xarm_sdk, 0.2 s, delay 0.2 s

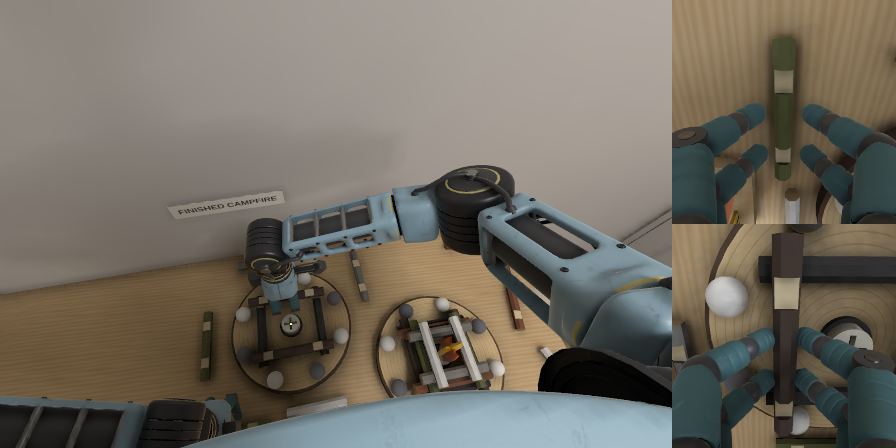R 374 48 819, 0 0 -100, -100 0 0, 12, tips 18 -13 131, 19 16 131, -19 15 131, -19 -14 130. L 151 180 804, 0 0 -100, 100 -4 0, 26, tips 18 21 131, 19 -21 131, -19 -21 131, -19 21 131. Base. Camera 122 -12 1463, 54 -11 -84, -19 -98 0
right.set_servo_cartesian([374.5, 48.3, 818.9, 179.8, -0.1, -89.8])
right.set_gripper_position(94)
right.move_thumb(18.4, -13.0, 130.8)
right.move_index(18.6, 15.5, 131.3)
right.move_middle(-18.6, 14.6, 130.9)
right.move_ring(-18.6, -14.1, 130.4)
left.set_servo_cartesian([150.5, 180.1, 804.1, -179.9, 0.0, 87.8])
left.set_gripper_position(195)
left.move_thumb(18.2, 20.8, 131.2)
left.move_index(18.6, -20.9, 131.2)
left.move_middle(-18.6, -20.5, 131.1)
left.move_ring(-18.6, 20.9, 131.0)
base.move(0.0, 0.0, 0.0)

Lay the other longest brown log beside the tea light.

right.set_servo_cartesian([374.8, 47.4, 807.3, 179.7, -0.5, -88.6])
right.set_gripper_position(0)
right.move_thumb(18.4, -1.1, 126.2)
right.move_index(18.6, -3.4, 123.1)
right.move_middle(-18.6, -2.7, 123.3)
right.move_ring(-18.6, 1.6, 123.4)
left.set_servo_cartesian([150.6, 179.8, 804.2, -179.9, -0.1, 87.8])
left.set_gripper_position(192)
left.move_thumb(18.2, 20.6, 131.2)
left.move_index(18.6, -21.5, 130.8)
left.move_middle(-18.6, -20.7, 130.6)
left.move_ring(-18.6, 21.4, 131.0)
base.move(-0.2, -0.1, 0.0)
